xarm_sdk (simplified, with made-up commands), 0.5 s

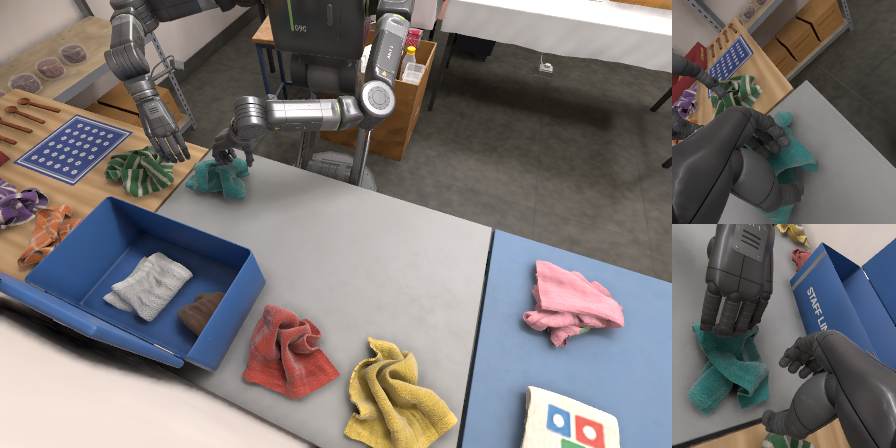R 494 -278 906, 0 0 -100, 71 70 0, 56, tips 15 11 124, 21 82 125, 4 82 125, -13 83 122, -28 85 109. L 453 -133 857, 0 0 -100, 25 97 0, 44, tips 15 -17 124, 21 -76 125, 4 -76 125, -13 -77 122, -27 -79 109. Base. Camera 1020 290 1514, -53 -13 -84, -23 97 0
right.set_servo_cartesian([494.0, -277.9, 906.2, -179.8, -0.1, 134.4])
right.set_gripper_position(494)
right.move_thumb(14.7, 11.3, 124.2)
right.move_index(20.8, 81.9, 125.1)
right.move_middle(4.3, 82.1, 125.2)
right.move_ring(-12.9, 82.6, 121.8)
right.move_little(-27.8, 85.2, 109.4)
left.set_servo_cartesian([453.3, -133.5, 857.0, 179.8, -0.1, 165.3])
left.set_gripper_position(387)
left.move_thumb(14.9, -17.4, 124.2)
left.move_index(20.9, -76.4, 125.3)
left.move_middle(3.7, -75.9, 125.0)
left.move_ring(-12.7, -76.9, 121.7)
left.move_little(-27.3, -79.1, 109.0)
base.move(0.0, 0.0, 0.0)

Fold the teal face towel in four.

right.set_servo_cartesian([493.7, -277.1, 906.8, -179.8, -0.1, 134.4])
right.set_gripper_position(495)
right.move_thumb(14.8, 11.0, 124.2)
right.move_index(20.7, 82.1, 125.1)
right.move_middle(4.3, 82.3, 125.2)
right.move_ring(-12.8, 82.8, 121.8)
right.move_little(-27.7, 85.2, 109.4)
left.set_servo_cartesian([450.5, -138.1, 826.7, 179.8, -0.2, 163.5])
left.set_gripper_position(391)
left.move_thumb(15.0, -17.1, 124.2)
left.move_index(20.9, -76.1, 125.3)
left.move_middle(3.7, -75.7, 125.1)
left.move_ring(-12.7, -77.5, 121.6)
left.move_little(-27.3, -78.9, 109.0)
base.move(0.1, 0.0, 0.0)
